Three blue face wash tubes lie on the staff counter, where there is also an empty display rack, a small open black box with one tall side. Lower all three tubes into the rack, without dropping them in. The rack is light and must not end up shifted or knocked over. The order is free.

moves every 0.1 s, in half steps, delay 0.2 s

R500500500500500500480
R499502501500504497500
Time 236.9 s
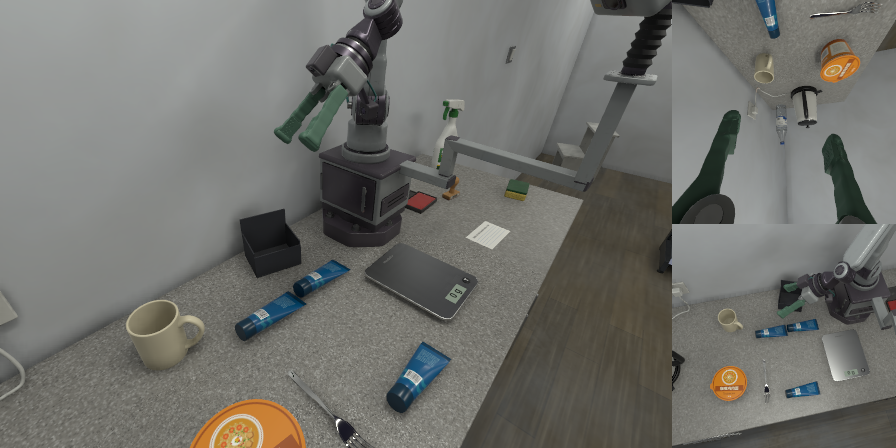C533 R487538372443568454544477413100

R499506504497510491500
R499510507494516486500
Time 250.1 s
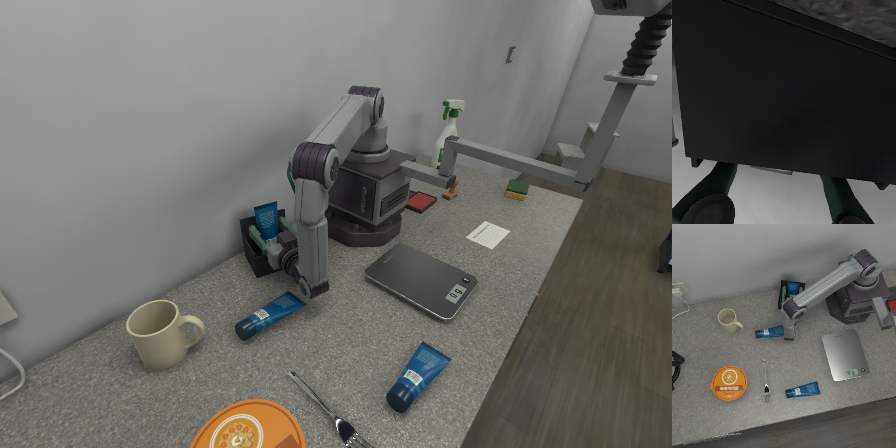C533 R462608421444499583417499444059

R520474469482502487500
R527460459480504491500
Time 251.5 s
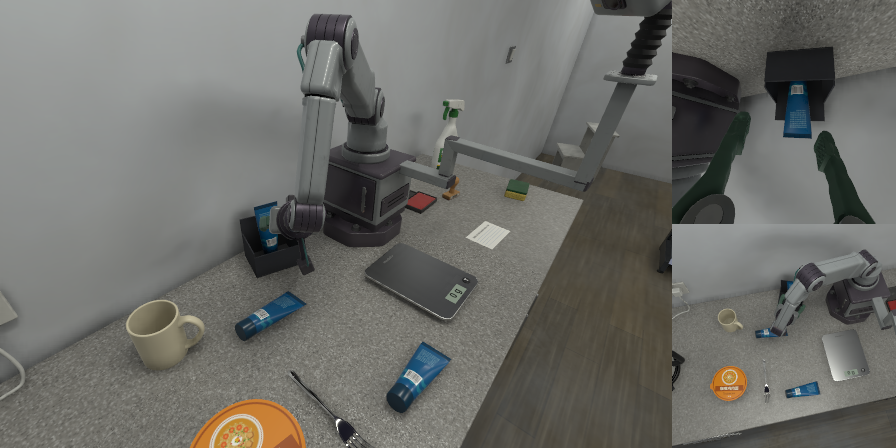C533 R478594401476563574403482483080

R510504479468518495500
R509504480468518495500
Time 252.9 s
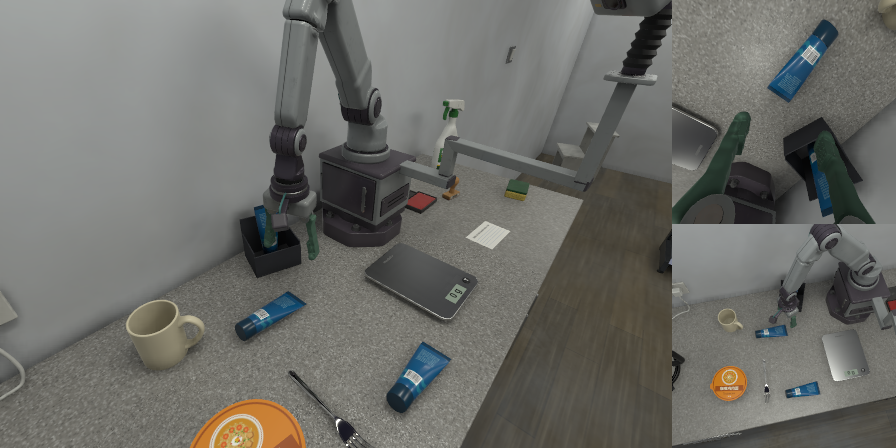C533 R482599385496600500406496535080

R492508480467514510500
R493508479467514510500
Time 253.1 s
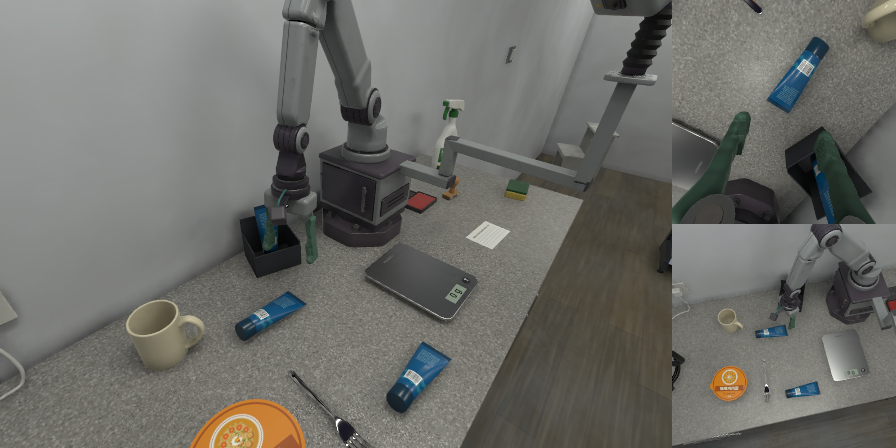C533 R481599383493599487408498539080

R493508479467514510500
R493508479470518512500
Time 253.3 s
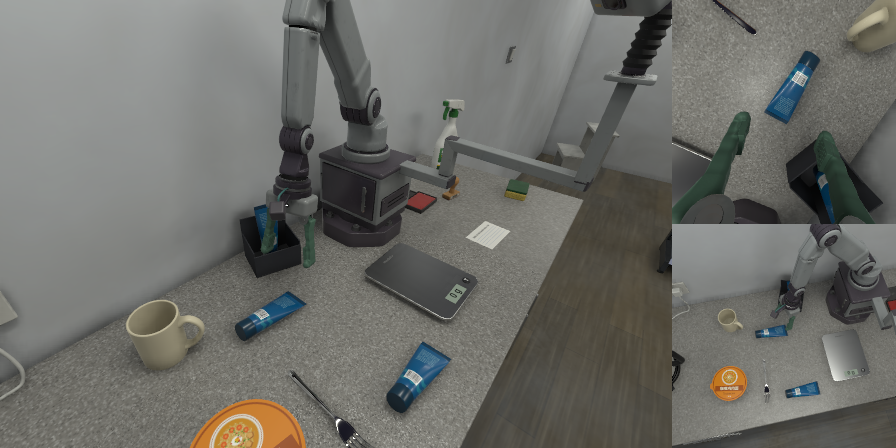C533 R481601380487595473411501546080

R493508479472520514500
R492512483476520515500
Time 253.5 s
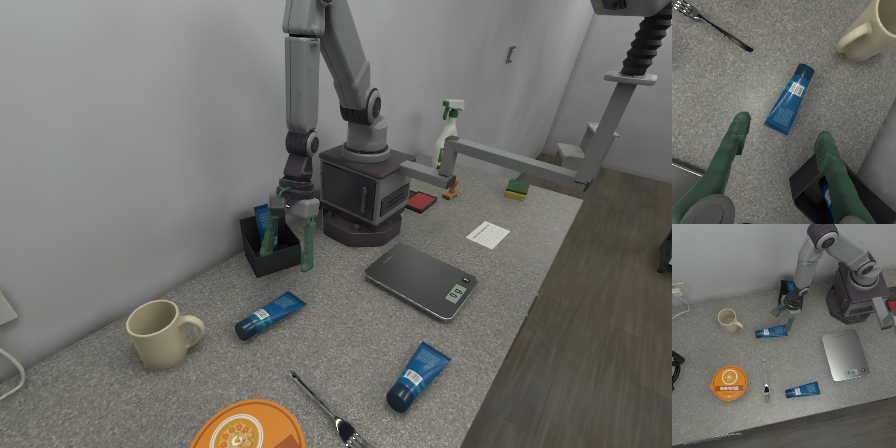C533 R480601378482592465414502550080

R489516489480518514500
R489522491486516514500
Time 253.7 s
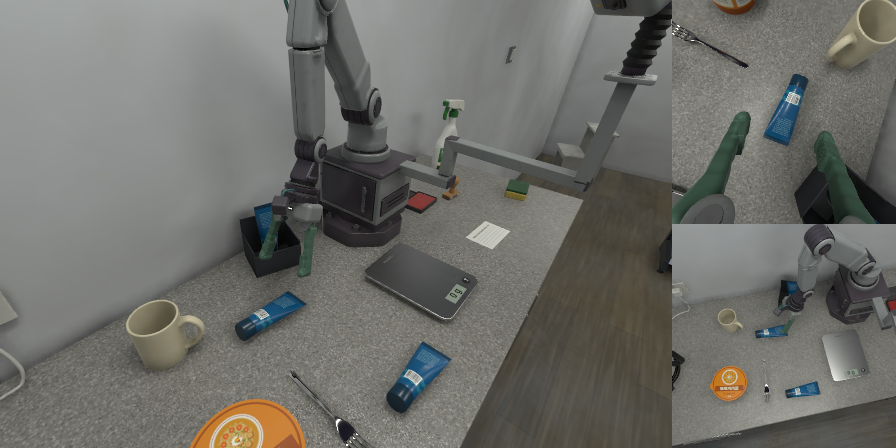C533 R479602376475587458418503556080

R489526494493514513500
R492528497497508508500
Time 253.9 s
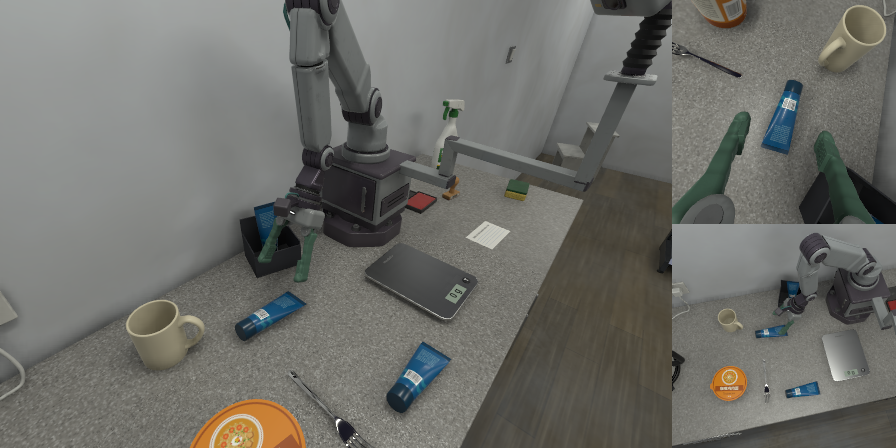C533 R478605375468584455421502561080

R494524500
R497514500
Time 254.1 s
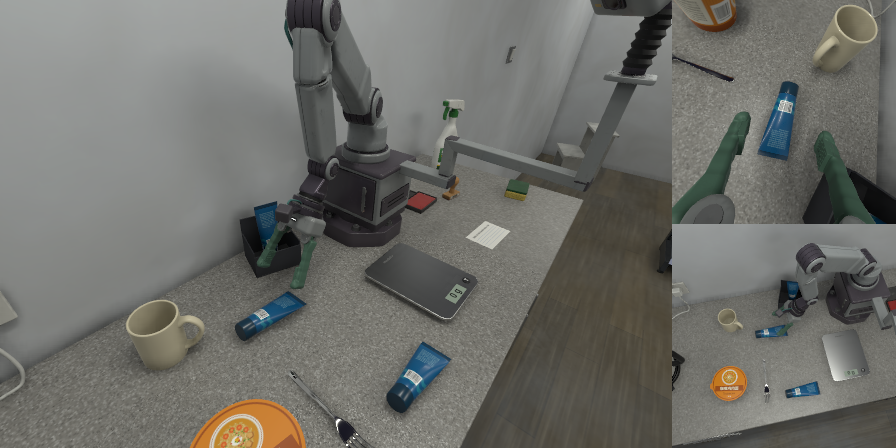C533 R477608375463582455423501564080

hold
hold
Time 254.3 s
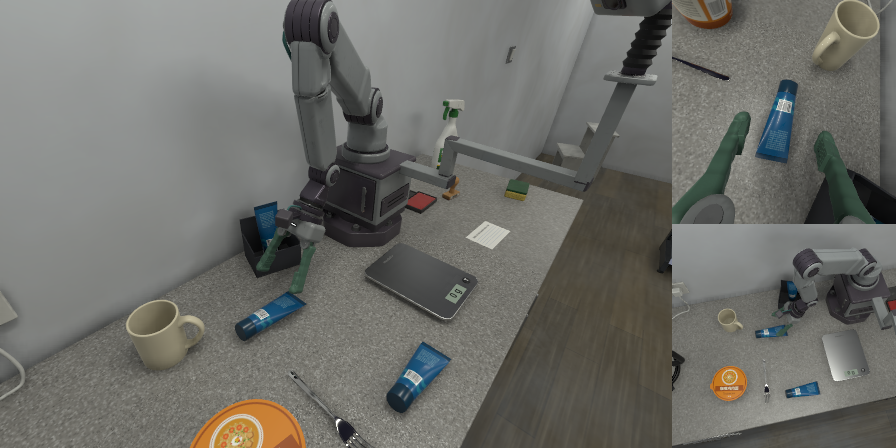C533 R477610375463582455423501564080

hold
R503510503499500501500
R506524506497500503500
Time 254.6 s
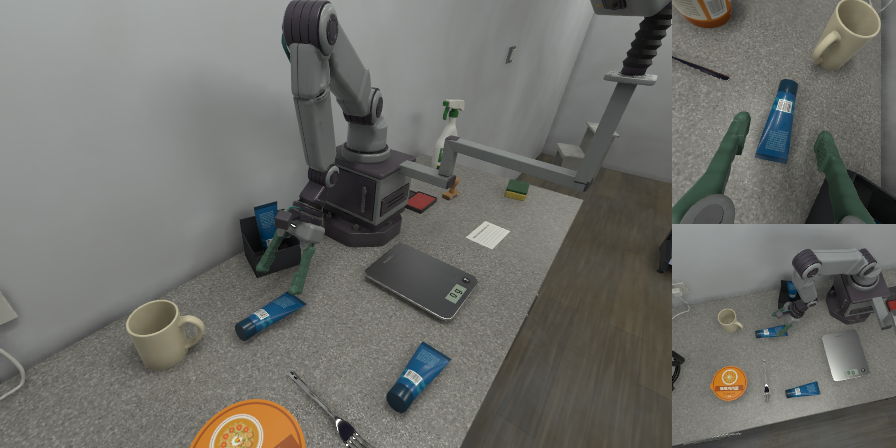C533 R477610375463582455423501564080

R504536504494500506500
R503542500491500508500
